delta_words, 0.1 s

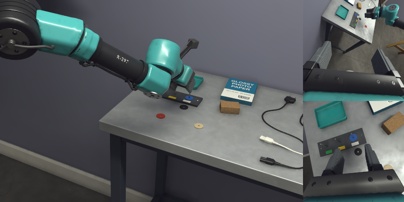R 118 513 1022, 39 70 60, 83 2 -56, 50. L -264 287 1339, 76 52 -39, -26 -31 -91, 94. Camera 608, 2 49 87, 100 -4 0

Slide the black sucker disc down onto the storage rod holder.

R right 10 down 26 away 11 tipnear 1 ccw 2 L right 0 tipaway 0
